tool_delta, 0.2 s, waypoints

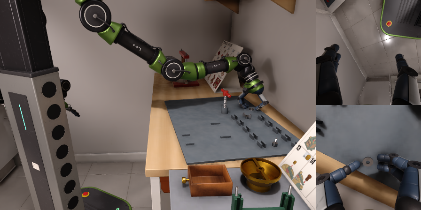R 437 450 1066, 0 100 0, -72 0 70, 34, tips 0 -26 129, 12 26 130, -12 25 130. L -571 593 1312, 15 95 26, -48 30 -82, 126, tips 0 75 145, 12 -74 147, -12 -74 147. Base. Camera 1339, -1 36 93, 100 4 0

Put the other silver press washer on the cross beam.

R500500502500500500501t500499500i500500500m500501500 L500500500i500500500m500500500 B500500500
